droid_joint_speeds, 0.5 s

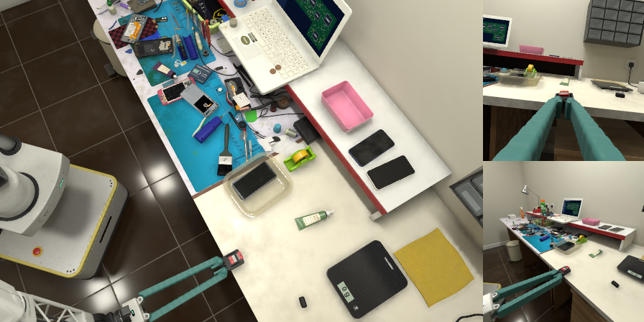R joints 29 41 122 -75 -78 17, 969 -57 1, 72 68 -12, 69 -73 0, 7. Torso joints 164. Camera 1048 -115 1179, -8 35 -93, 96 27 1

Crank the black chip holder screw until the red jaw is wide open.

[-0.02, 0.01, 0.11, 0.21, -0.06, -1.55, 1.00, 0.000]
